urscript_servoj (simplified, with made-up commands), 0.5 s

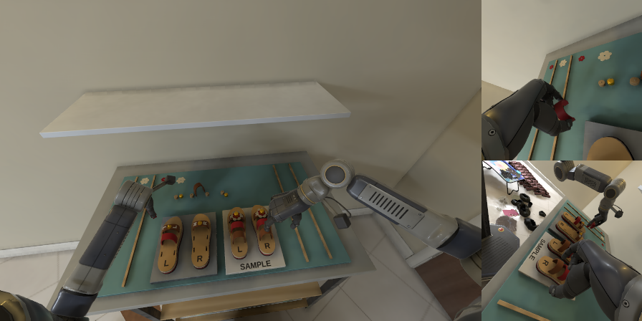R joints 51 71 -90 99 101 -70 -57, 400 -100 139, 0 0 -100, -17 99 0, 43, tips 15 7 125, 15 87 125, 7 43 74, -10 40 66, -22 39 59. L joints 69 33 -74 102 3 -88 54, 479 356 73, 0 0 -100, -71 -70 0, 25, tips 15 -19 124, 16 -74 125, 6 -44 67, -9 -40 59, -21 -39 53. Torso joints 603. Base. Camera 117 4 670, 73 4 -68, 5 -100 0
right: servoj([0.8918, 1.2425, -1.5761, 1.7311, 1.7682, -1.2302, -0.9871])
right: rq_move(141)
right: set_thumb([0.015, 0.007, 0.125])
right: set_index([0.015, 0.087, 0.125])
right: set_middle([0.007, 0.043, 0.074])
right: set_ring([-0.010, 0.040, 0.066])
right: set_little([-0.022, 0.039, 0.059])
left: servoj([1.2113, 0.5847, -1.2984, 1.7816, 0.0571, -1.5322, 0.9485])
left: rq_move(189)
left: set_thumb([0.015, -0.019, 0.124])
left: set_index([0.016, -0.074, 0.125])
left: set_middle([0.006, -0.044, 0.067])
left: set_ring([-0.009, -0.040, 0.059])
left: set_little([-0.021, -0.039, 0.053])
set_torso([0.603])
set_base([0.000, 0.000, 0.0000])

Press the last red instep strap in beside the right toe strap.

right: rq_move(142)
right: set_little([-0.021, 0.039, 0.059])
left: servoj([1.3303, 0.6305, -1.3572, 1.9453, 0.2812, -1.4854, 0.6488])
left: rq_move(229)
left: set_thumb([0.017, -0.038, 0.121])
left: set_index([0.018, -0.055, 0.121])
left: set_middle([0.006, -0.045, 0.064])
left: set_ring([-0.010, -0.042, 0.056])
left: set_little([-0.021, -0.040, 0.051])
set_base([0.000, 0.000, 0.0002])
